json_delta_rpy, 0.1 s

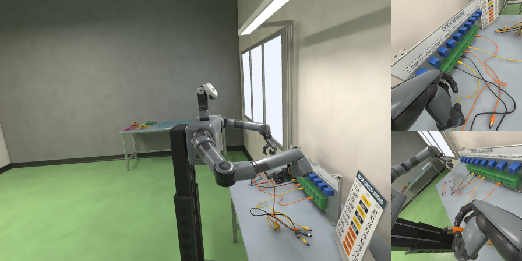R 415 -202 302, -91 13 -39, 30 85 -43, 0, tips 15 34 107, 25 56 109, 6 45 63, -14 43 56. L 424 452 195, -38 -16 -91, -89 35 31, 12, tips 17 -27 108, 26 -66 108, 6 -44 75, -13 -40 66. Base. Camera 409 -1435 849, -27 94 -22, 96 26 -9

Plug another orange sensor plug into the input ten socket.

{"right": {"position": {"x": 5.9, "y": -1.8, "z": 28.0}, "rotation": {"roll": 1.3, "pitch": 3.8, "yaw": -4.6}, "index": {"index_x": 0.0, "index_y": -1.0, "index_z": -0.1}}}
